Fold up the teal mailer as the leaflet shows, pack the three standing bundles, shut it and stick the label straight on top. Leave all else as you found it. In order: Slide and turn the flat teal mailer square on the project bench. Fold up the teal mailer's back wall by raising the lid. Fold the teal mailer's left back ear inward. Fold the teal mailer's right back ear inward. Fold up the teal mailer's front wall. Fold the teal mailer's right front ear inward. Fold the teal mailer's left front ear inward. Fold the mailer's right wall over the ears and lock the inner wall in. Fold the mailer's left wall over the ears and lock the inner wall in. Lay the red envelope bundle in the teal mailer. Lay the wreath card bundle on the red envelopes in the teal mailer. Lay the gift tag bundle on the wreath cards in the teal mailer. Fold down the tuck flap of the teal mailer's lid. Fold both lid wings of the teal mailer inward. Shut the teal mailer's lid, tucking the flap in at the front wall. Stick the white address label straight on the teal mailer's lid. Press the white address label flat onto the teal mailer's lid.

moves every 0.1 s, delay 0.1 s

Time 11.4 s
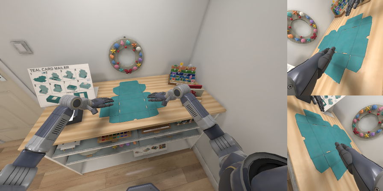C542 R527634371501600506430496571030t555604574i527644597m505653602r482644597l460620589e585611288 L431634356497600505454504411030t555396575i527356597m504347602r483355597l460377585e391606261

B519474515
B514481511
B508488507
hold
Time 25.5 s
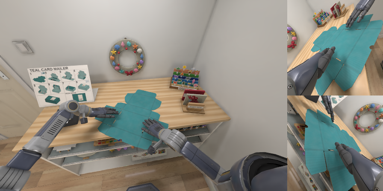C542 R516651323499600510450491586029t555604574i526643597m505653603r482645597l460621587e591625252 L433646346505600495424501435027t555396574i527357597m504350606r482355597l460377585e390605259

R510511499 L492522507
R502513499 L498522501502500501500
R500513499 L501518499e503504499
R502510500500499500500e508494502 L501512495500498500500e501503496
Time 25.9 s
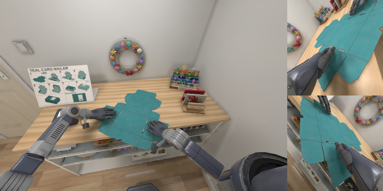C542 R521655323503600505454497589030t555604574i526644597m505653602r482645597l460621587e593623250 L428655351499600506425504434028t555396574i527357597m504349605r482355597l460377585e392609257

R506506502499496500500m500498502e512492505 L503508488499496501500m501499499
R509505505499493499500 L504505483498494501500
R510504507498492499500i500499501m500496505 L504504479497493501500m503501501
R511503507498492499500m500496505 L505503475497492502500i500501501m504501501
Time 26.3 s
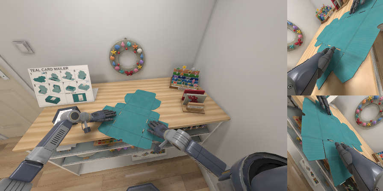C542 R523657324502600508449494586032t555604574i527645595m505656598r482645597l460621587e598620251 L428657347500600508429506429031t555396574i527356596m502343598r482355597l460377585e392612252

R511503508498491499500i500498502 L506503473498491502500
R511503508498490499500m499495506 L507503472498491501500i501502502m505503503
R511503509498490499500i500498503m499494507 L508503472497491501500i501502503m505504503e507510475
R511503510498490498500i500498503 L509503471497491501500i501502503m505504503e509509475
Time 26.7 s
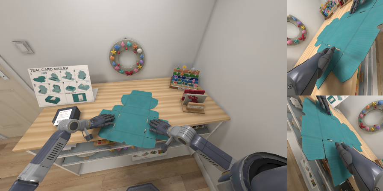C542 R527657328501600508437494578031t555604574i527644595m505656598r482645597l460621587e605613255 L430657337499600509440506420031t555396574i526355595m503343598r482355597l460377585e395617239

R510503510498489498500i500497503m499493508 L510503471497490501500i501503503m505504503
R509503510497489498500i500499501m499493508 L511503472497490501500i501503503m505504503
R508503509497490498500i500498501m499492509 L511503472496491501500i501502502m504502501
R507504509498491498500i500498502 L510503474496492501500i501502502m504501500
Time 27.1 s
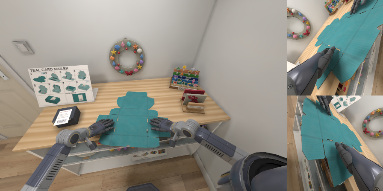C542 R531657332499600508425494566031t555604574i527644596m505655599r482645597l460621587e611604261 L434657326498600509454507411030t555396574i527357597m504344600r482355597l460377585e402623227

R506504509498491498500m499492509 L510503476497492501500m504501499e509502481
R505504508498492498500m499491509 L510503478497493501500m504500498e499496485
R504504507498493498500i499497503m499491510 L509503480497494501500i500502502m504500497e492492489
R502504505497495497500 L506503485497495501500i500502503m504499496e491493494
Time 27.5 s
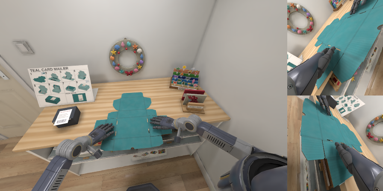C542 R533657336498600509417493556030t555604574i527643597m505654600r482645597l460622587e613598267 L438657317497600508466506406030t555396574i527357597m505344599r482355597l460377585e406624217

R501504502497498497500 L503503492m502499495e495496499
R501504500i499498503 Lm500503501
L500502498i501503504m498502504
Ri500499501 Li501503503m497503506
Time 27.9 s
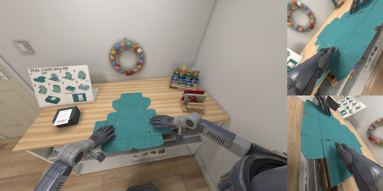C542 R534657338497600508415493552029t555604574i526641599m505653602r482645597l460622587e613597269 L439657314496600507471506405031t555396574i526355595m508343595r482355597l460377585e404622215

R501505501498499497500i500501499 L501502496i501502503m497502506
R501505504498497497500 L502503493497498500500m496503506e497498499
R501505505497496497500i500501499 L504503490497496500500i502503503m497504506e496496497
R501505506497496497500i500501499m498492508 L504503489498495501500m498506507e496496496
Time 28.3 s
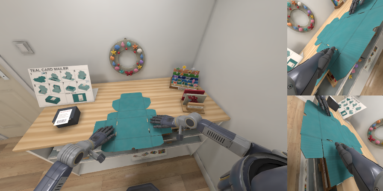C542 R534657339496600509414493550029t555604574i526642598m505653602r482645597l460622587e613596269 L440657312496600507472505404032t555396574i526355595m505343597r482355597l460377585e404622214

R501500504498497496500m498492508 L503498491498496501500e493495500
R500492501m498492508 L501490495i501504504e490495506
R499486498498499497500l500502497 L497485501498501500500m500504505e491497511
R497483493m499496504 L493483508499504500500i499499499m500501501
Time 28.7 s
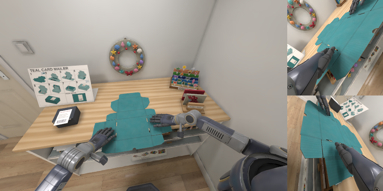C542 R534655340498600508411494546028t555604574i526643597m504650605r482645597l460622587e613595272 L442655309495600506477505403028t555396574i528358599m503347603r482355597l460377585e401619213

R492486482499497499500m500503497 L486487517499507499500m501499499
R486494468500495500500m501506494e504496492 L478495528499511499500i499498498m501498498
R482499460500494501500m501506494e504500488 L473499537500514499500
R481500458500494501500m501504496e502503487 L471500539500515498500i500499499
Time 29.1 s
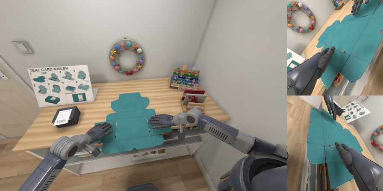C542 R530650332498600507409496542028t555604574i526643597m503649606r482645597l461622587e615592270 L435650317497600504466503406028t555396574i527357598m504347603r482355597l460377585e395616222

R481501458500493501500e501505488 L471500539501515498500m500499498
R481501458500493501500 L472500539501515498500
R481501458500494501500 L472500539501515498500
R481500459500494501500 L472500538501515498500m500499498
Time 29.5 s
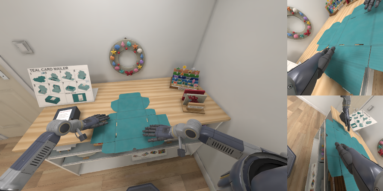C542 R522650314496600507406494533030t555604574i526643597m504653602r482645597l461622587e616594264 L423650335501600504445504416029t555396574i527357597m504347603r482355597l460377585e386607238

R486502468500495501500 L472501538501514499500m500498497
R494506485 L472502539500513499500
R499509496500499500500 L476504540500510499500
R500509500 L481508540501506500500m500497497
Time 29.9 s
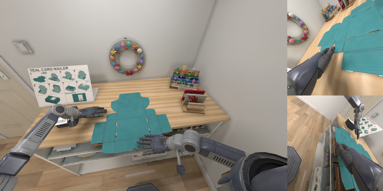C542 R516652301495600507404493526030t555604574i526643597m504653602r482645597l461622587e615597261 L411651353505600504429506430028t555396574i527356597m504349605r482355597l460377585e386600258

R500509499 L487509532
R500510498 L493505515m500497496
R501511498 L497501502501500501500m500498497
R501511499m500500499 Lm500500499
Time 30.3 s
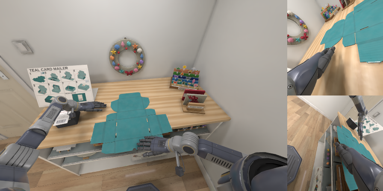C542 R516656300495600507404493526030t555604574i526643597m504654602r482645597l461622587e614598259 L405654366505600504425507435029t555396574i527356597m504346602r482355597l460377585e393596274

R500512500m500500499 L499500498500500500500m500501501
R500513501m501499501 Lm500501501
R500511501r500501499
hold
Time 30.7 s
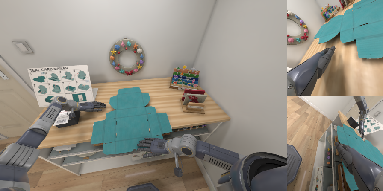C542 R516661301495600507404493526030t555604574i526643597m504655600r482646597l461622587e614600260 L405654366505600505424507435029t555396574i527356597m504347602r482355597l460377585e393596274

Rm500499502r500501499 L500499499
Rr500499501
R501500499m500498502
R501501499m500497502r500499500 L506501502501500499500
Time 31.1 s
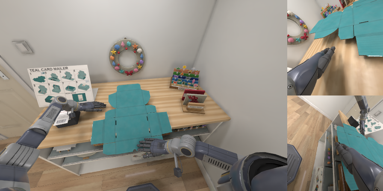C542 R516662301494600507404493526030t555604574i526643597m504654601r482647596l461622587e613600260 L405654366505600504424507435029t555396574i527356597m504347602r482355597l460377585e393596274

R500503501m500498502r500500499 L520504509503500496500e507503506
R500503502m500499501r500499501 L533508515505501494500e513507509
Rm500499501r500498502 L537509517506501493500e517510511
R501501500500500500500r500499502 L537509517506501493500
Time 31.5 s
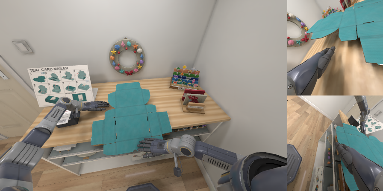C542 R516663302495600507404493526029t555604574i526643597m505653602r483646596l461622587e613600260 L413656370510599509425513436029t555396574i527356597m504347602r482355597l460377585e396597276

Rm499500500 L536509516506501493500
Rr499499501 L536509516507501493500
L536509516507501493500
R500497499 L530507514505501495500
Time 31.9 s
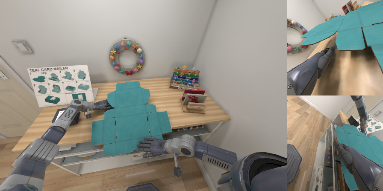C542 R516663302494600507404493526029t555604574i526643597m505653602r483646597l461622587e613600260 L431660379523596519426529439029t555396574i527356597m504347602r482355597l460377585e408603283

R500489498r499498502 L516504507
R498482498500502500500m499500500 L504500501501500499500
R493480499500507501500r500500501
R487482501501512503500m500501500r500501500
